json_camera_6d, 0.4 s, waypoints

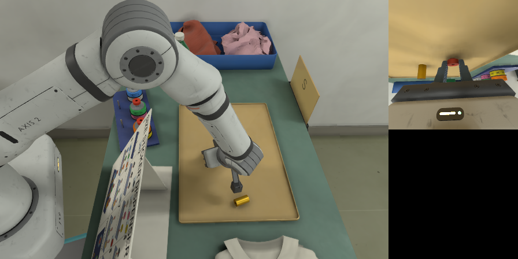R 57 69 869, -26 2 96, -93 27 -26, 25. Base. Camera 720, 1 -66 -75
{"arm": {"position": [0.057, 0.069, 0.869], "rotation": [0.269, 0.962, 0.050, -0.927, 0.272, -0.259], "gripper": 0.025}, "base": [0.000, 0.000, 0.000]}

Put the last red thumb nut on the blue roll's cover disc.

{"arm": {"position": [0.056, 0.070, 0.870], "rotation": [0.256, 0.962, 0.095, -0.927, 0.272, -0.259], "gripper": 0.023}, "base": [0.000, 0.000, 0.000]}
